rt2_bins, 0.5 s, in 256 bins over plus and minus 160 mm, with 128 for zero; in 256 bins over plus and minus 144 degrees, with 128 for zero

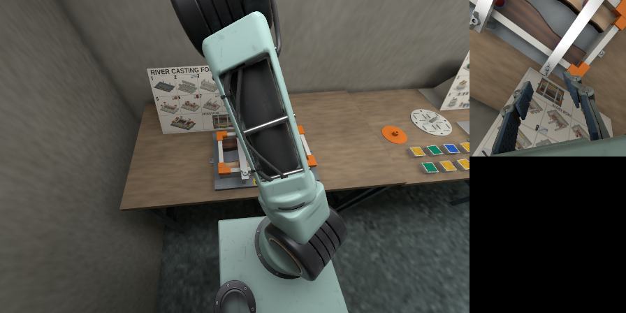R 549 67 1052, 0 0 -100, -77 64 0, 60. Base. Head -5 58. Camera -12 129 1552, 53 -5 -85, -9 -100 0

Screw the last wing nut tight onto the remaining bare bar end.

0 128 128 134 128 128 134 143 128 128 128 128 128
